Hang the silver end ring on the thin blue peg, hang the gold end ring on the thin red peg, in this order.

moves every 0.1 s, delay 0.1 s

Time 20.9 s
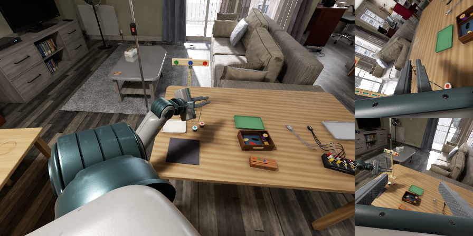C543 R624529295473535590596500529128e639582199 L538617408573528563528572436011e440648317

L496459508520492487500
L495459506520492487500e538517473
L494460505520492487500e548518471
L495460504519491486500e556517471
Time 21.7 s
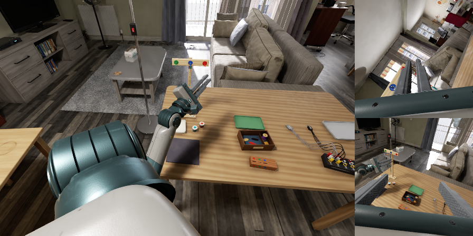C543 R618526296473535590596500529128e633579200 L530588415560475576559578479011e460655303

L499480512e518498514
L499490508e509498510
Le504499506
L499498500
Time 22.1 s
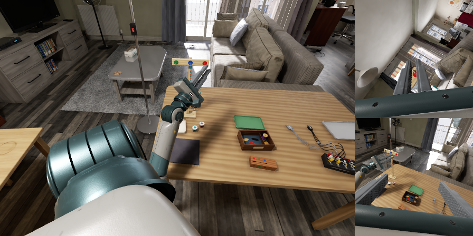C543 R624529295473535590596500529128e639582199 L535583418555467576564576487011e473658305

hold
hold
hold
hold
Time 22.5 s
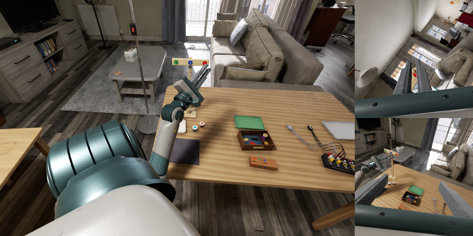C543 R624529295473535590596500529128e639582199 L535583419555467577564576487011e473658305

hold
hold
hold
hold
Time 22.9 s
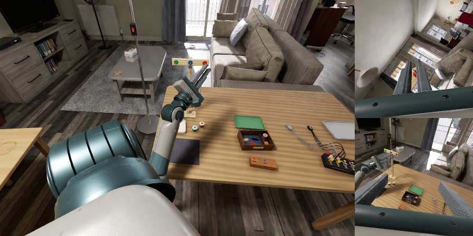C543 R624529295473535590596500529128e639582199 L535583418555467577564576487011e473658305

hold
hold
hold
hold
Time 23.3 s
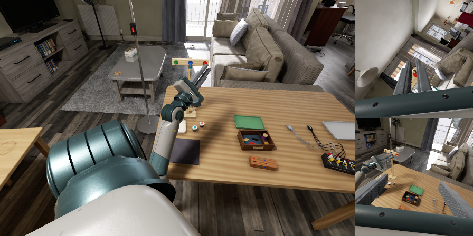C543 R624529295473535590596500529128e639582199 L535583418555467577564576487011e473658305

hold
hold
hold
hold
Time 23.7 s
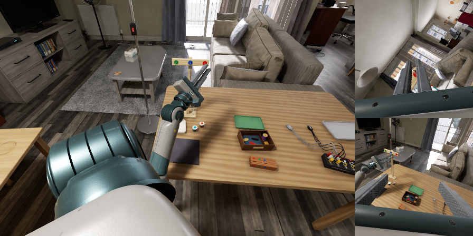C543 R624529295473535590596500529128e639582199 L535583418555467577564576487011e473658305

hold
hold
hold
hold
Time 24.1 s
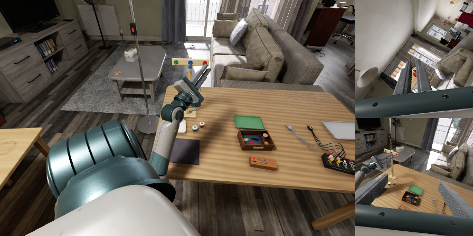C543 R624529295473535590596500529128e639582199 L535583418555467577564576487011e473658305

hold
hold
L500500504
L500501508
L500501512
